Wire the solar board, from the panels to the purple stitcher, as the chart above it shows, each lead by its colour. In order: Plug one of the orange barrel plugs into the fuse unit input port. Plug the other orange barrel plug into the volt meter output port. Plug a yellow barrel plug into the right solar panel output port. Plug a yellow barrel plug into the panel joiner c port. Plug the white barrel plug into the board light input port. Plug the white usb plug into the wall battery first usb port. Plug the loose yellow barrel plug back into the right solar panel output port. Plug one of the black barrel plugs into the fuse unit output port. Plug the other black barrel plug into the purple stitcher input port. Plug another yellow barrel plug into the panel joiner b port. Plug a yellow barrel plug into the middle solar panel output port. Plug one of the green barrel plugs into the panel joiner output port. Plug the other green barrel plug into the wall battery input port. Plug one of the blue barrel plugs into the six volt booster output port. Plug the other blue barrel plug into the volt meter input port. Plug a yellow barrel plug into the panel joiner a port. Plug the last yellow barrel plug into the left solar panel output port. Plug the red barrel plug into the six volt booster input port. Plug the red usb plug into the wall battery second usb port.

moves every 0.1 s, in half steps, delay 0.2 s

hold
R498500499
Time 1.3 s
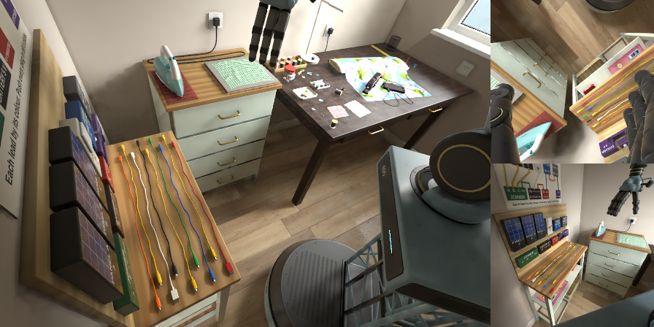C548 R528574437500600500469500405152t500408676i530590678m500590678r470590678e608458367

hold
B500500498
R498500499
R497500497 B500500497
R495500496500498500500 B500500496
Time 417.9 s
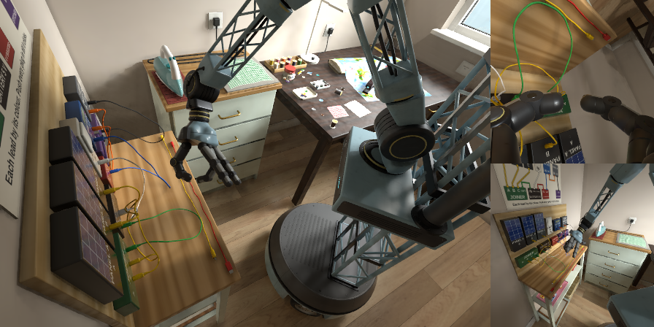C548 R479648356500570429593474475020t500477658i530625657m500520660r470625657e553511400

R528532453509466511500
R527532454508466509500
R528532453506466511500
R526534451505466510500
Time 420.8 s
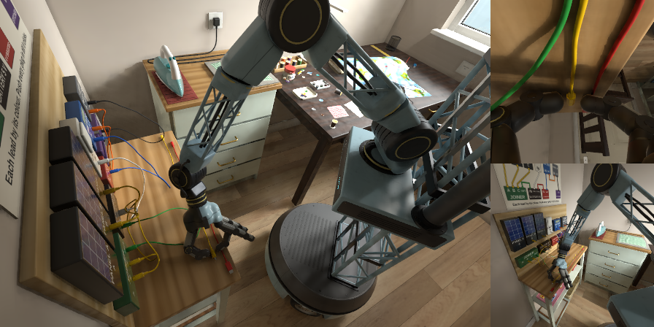C548 R494694324530580449590494543020t500477658i530625657m500520660r470625657e528538382

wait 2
R502506501t500503500m500497500
R502508501t500504500m500495500
R502508501
R503510503t500503501m500495500
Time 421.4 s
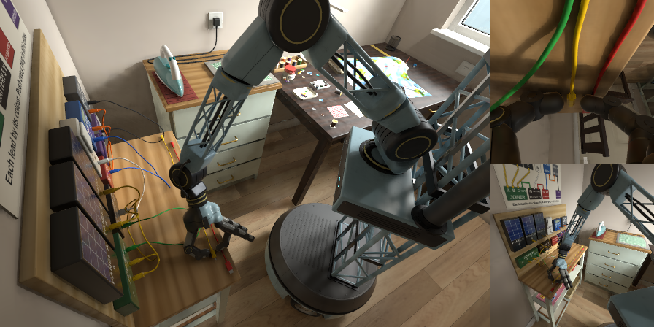C548 R494694324529581449590494543017t500478657i530625657m500519660r470625657e528538382

Rt500503501m500495500
Rm500495500
Rt500503501m500495500
Rt500503501m500499500
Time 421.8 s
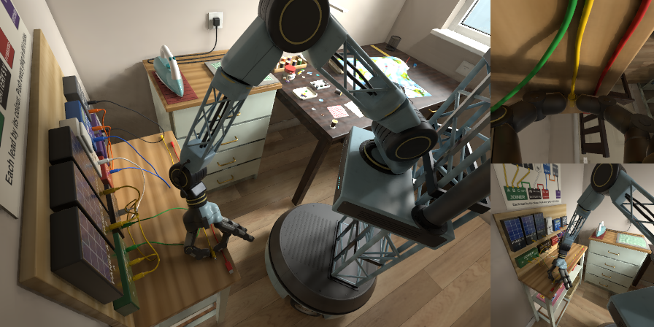C548 R494694324529581448590495543009t500481657i530625657m500513660r470625657e528538382

R504504501t500501500m500497498
R504498501t500506497i500496504m500489493r500495504
R504492501t500511494i500493506m500481488r500493506
R502484501i500493506m500481489r500493506
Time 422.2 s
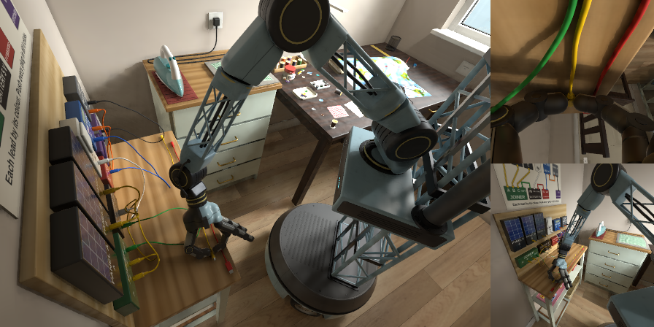C548 R494694324529581449590495543005t500482657i530625657m500511660r470625657e528538382

R501478498t500508496i500492506m500486493r500492506
R502474494t500506497i500492506m500489495r500492506
R505470491t500507497i500492506m500489494r500492506
R507468492i500492505r500492505
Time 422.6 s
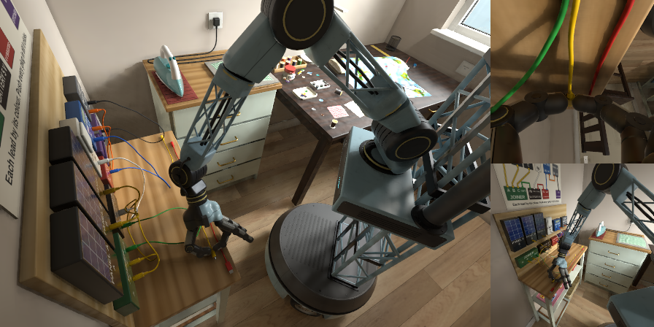C548 R494690324530581449590494542004t500482658i530616664m500510660r470616664e530535381

R505470491i500492505r500492505
R505476491i500493504r500492505
R502486494i500492504r500492505
hold
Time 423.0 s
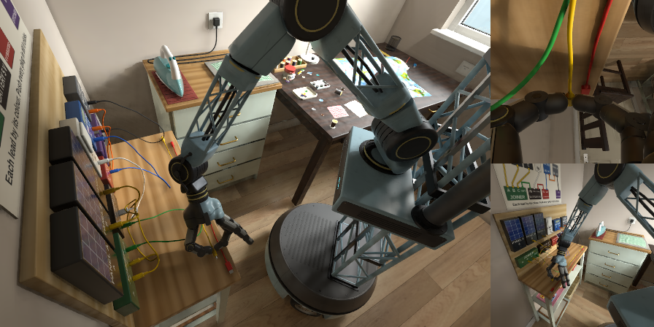C548 R495684322530581449590494542004t500482658i530606671m500510661r470606671e534530380

Ri500494503
Ri500494503r500499500
hold
R503498497502502501500
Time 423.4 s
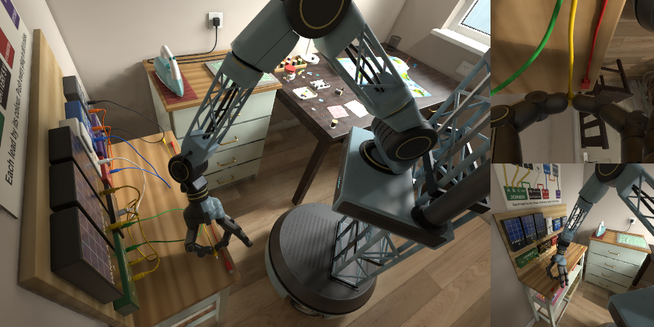C548 R496683321530581449590494542004t500482658i530599675m500510661r470599675e534530380

R504496490502504504500r500497501
R508492478503508508500
R513488466507512514500
R518482452507518519500t500508496m500488493r500498501
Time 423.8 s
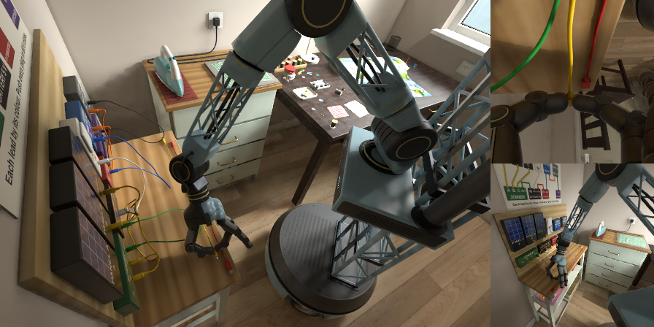C548 R496682320527582449591495541004t500482658i530595676m500510661r470598675e536528379

R523480440509524523500
R524480436509526526500t500509495m500486491e547454488
R524478436507528525500t500510494m500484490
R516480451504526522500t500511493m500482488
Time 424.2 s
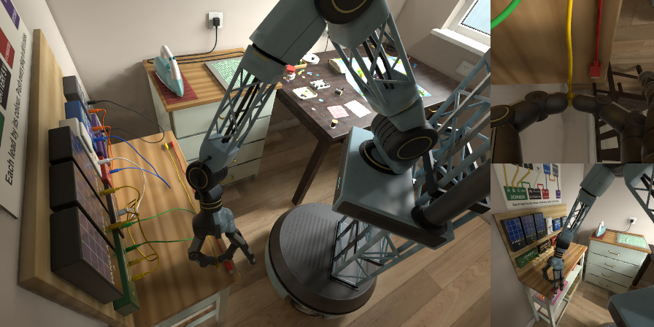C548 R499680311511586450596505529004t500483658i530595676m500510661r470595676e543521375

R509486465503522518500t500513493m500480487
R504490477502518515500t500514491m500478485
R503492481502516513500
R499492483502520513500t500511494i500499500m500482489r500498500e461534575
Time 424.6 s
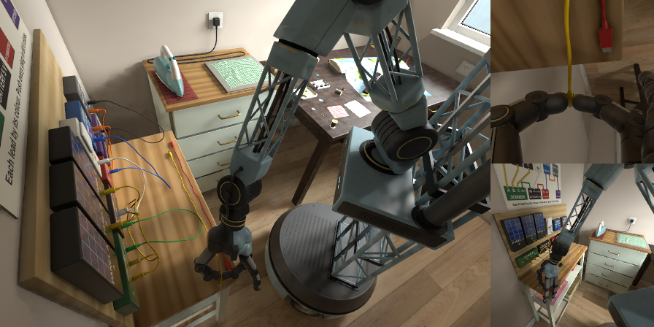C548 R502676299485588455597521510004t500483658i530595676m500510661r470595676e547516380

R492490485501524517500t500507496i500497501m500488493r500497501e458540567
R486488488500526518500t500508495i500499500m500487492r500499500
R482488490500530521500t500510494m500485490
R480492493500532521500t500511493m500483489r500501500
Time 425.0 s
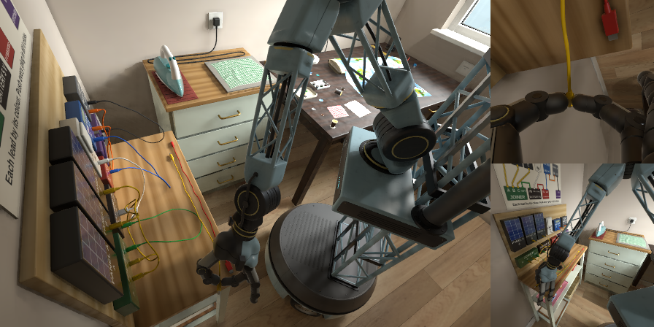C548 R501674296471587460595530497004t500483658i530593677m500510661r470593677e542521390

R481492491500532518500t500512493i500501500m500481488r500501500
R481490491500534518500t500513492m500479486
R479492490500536518500t500514491i500501500m500478485
R477492490501536517500
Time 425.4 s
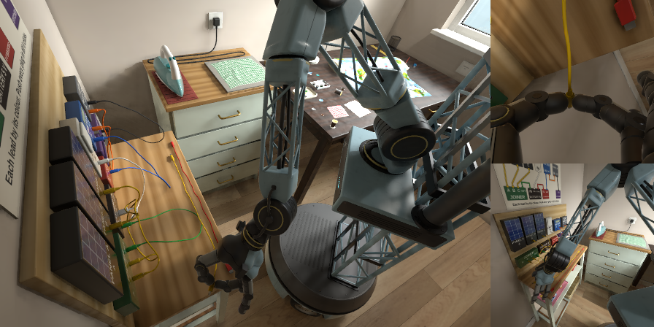C548 R496671294449581470586544474004t500483658i530594677m500510661r470594677e535528389

R474492490504536517500
R473492492504536517500
R470492492502536515500
R460492497504536514500
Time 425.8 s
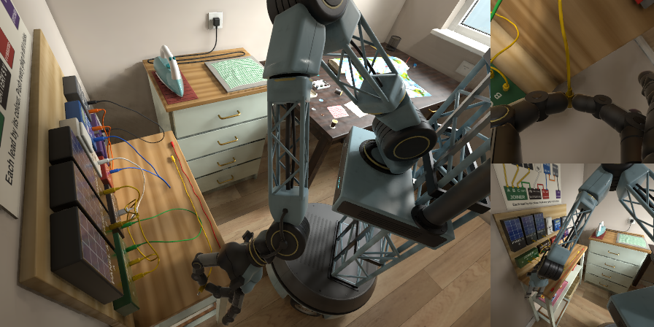C548 R490669293433573487570554453004t500483659i530595677m500510661r470594677e533532377

R446494504505534515500e489528445
R435498507507532514500e485534453
R428500509505528512500e483534464
R432500505505520510500e485530474
